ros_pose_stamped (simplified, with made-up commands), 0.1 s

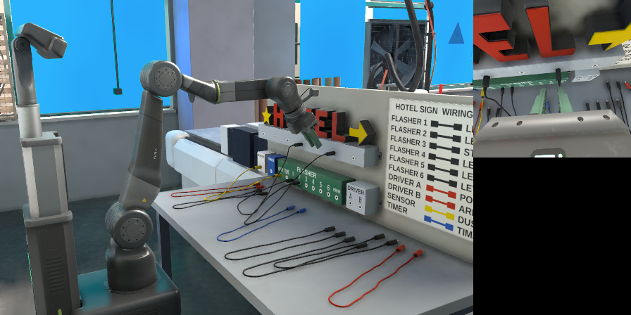R 669 -77 1107, 57 -1 -82, -1 -100 0, 21. Base. Camera -210 -1261 1383, 44 87 -21, 89 -45 -2
pose: {position: {x: 0.6693, y: -0.0769, z: 1.1065}, orientation: {x: 0.954, y: -0.007, z: 0.301, w: 0.000}}
gripper: {position: 0.0211}
base: {forward: 0.0000, left: 0.0000, turn_left: 0.000}

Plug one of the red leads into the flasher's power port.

pose: {position: {x: 0.6478, y: -0.0384, z: 1.1055}, orientation: {x: 0.953, y: -0.018, z: 0.301, w: 0.004}}
base: {forward: 0.0001, left: 0.0000, turn_left: 0.000}
